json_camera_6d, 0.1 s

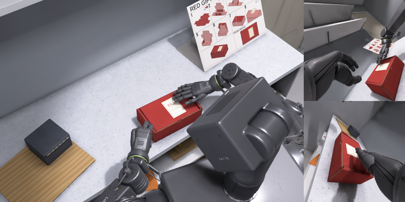R 165 10 1407, -23 61 76, -97 -9 -22, 22, tips 46 87 62, 23 120 82, 2 123 92, -15 122 82, -33 103 71. L -11 106 1161, 10 -12 99, -11 99 13, 20, tips 13 -23 104, 20 -56 105, 5 -55 106, -8 -34 55, -18 -32 50. Base. Camera 2021, 1 -61 -79
{"right": {"position": [0.165, 0.010, 1.407], "rotation": [0.068, 0.789, -0.611, -0.971, -0.089, -0.223], "gripper": 0.022, "thumb": [0.046, 0.087, 0.062], "index": [0.023, 0.120, 0.082], "middle": [0.002, 0.123, 0.092], "ring": [-0.015, 0.122, 0.082], "little": [-0.033, 0.103, 0.071]}, "left": {"position": [-0.011, 0.106, 1.161], "rotation": [0.990, 0.117, -0.082, -0.106, 0.986, 0.130], "gripper": 0.020, "thumb": [0.013, -0.023, 0.104], "index": [0.020, -0.056, 0.105], "middle": [0.005, -0.055, 0.106], "ring": [-0.008, -0.034, 0.055], "little": [-0.018, -0.032, 0.050]}, "base": [0.000, 0.000, 0.000]}

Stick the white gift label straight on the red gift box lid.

{"right": {"position": [0.171, 0.017, 1.418], "rotation": [0.068, 0.789, -0.611, -0.971, -0.089, -0.223], "gripper": 0.024, "thumb": [0.046, 0.087, 0.062], "index": [0.023, 0.120, 0.082], "middle": [0.003, 0.129, 0.086], "ring": [-0.015, 0.121, 0.082], "little": [-0.033, 0.103, 0.072]}, "left": {"position": [-0.011, 0.106, 1.161], "rotation": [0.990, 0.118, -0.081, -0.107, 0.986, 0.131], "gripper": 0.020, "thumb": [0.012, -0.023, 0.105], "index": [0.020, -0.056, 0.105], "middle": [0.005, -0.055, 0.106], "ring": [-0.008, -0.034, 0.055], "little": [-0.018, -0.032, 0.050]}, "base": [0.000, 0.000, 0.000]}
